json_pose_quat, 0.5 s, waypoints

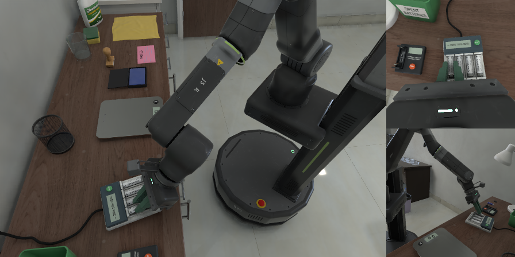R 173 676 854, 31 52 -80, 86 -50 0, 14. Camera -49 762 1436, 36 -49 -80, -79 -61 2
{"arm": {"position": [0.173, 0.676, 0.854], "rotation": [0.157, -0.822, -0.472, -0.276], "gripper": 0.014}}

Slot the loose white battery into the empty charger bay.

{"arm": {"position": [0.174, 0.677, 0.839], "gripper": 0.010}}
